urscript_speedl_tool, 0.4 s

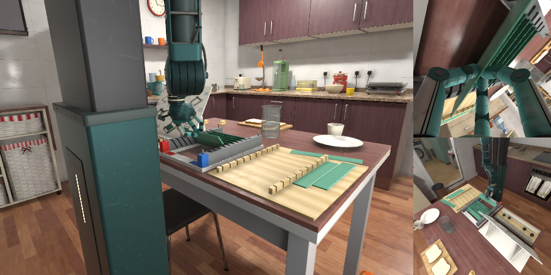R -43 217 888, 45 77 44, 56 -63 54, 0, tips 0 -12 150, 5 3 147, -6 3 148. Base. Camera 322, -1 26 97, 100 2 0

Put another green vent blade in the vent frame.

speedl(in_tool([0.001, 0.013, 0.009, 0.15, -0.01, 0.02]), a=5)
rq_move(240)
set_thumb([0.000, 0.000, 0.000])
set_index([0.000, 0.000, 0.000])
set_middle([0.003, 0.000, -0.002])
set_base([0.000, 0.000, 0.000])
